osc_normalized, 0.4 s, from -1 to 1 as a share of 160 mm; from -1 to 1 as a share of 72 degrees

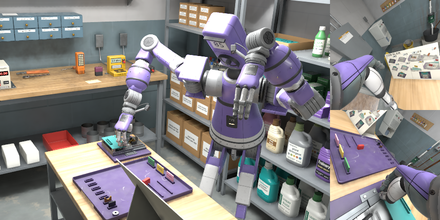R 245 -455 69, 0 0 -100, 100 -2 0, 7, tips 18 36 123, 24 52 124, 6 65 123, -10 43 55. L 568 125 454, 0 -1 -100, -100 0 0, 96, tips 15 12 123, 21 -106 124, 4 -106 125, -13 -107 122. Base. Camera 1639 302 834, -87 -35 -35, -39 92 4

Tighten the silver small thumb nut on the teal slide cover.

[0.000, 0.003, 0.004, -0.001, -0.002, -0.109, 1.00, -0.018, -0.001, 0.003, -0.004, -0.011, -0.001, -0.001, -0.008, -0.001, 0.000, 0.000, 0.000, 0.000, 0.000, 0.000, 0.000, 0.000, 0.000, -1.00, 0.000, 0.000, 0.000, 0.000, 0.000, 0.000, 0.000, 0.000, 0.000, 0.000, 0.000, 0.000, 0.000, 0.000, 0.000]
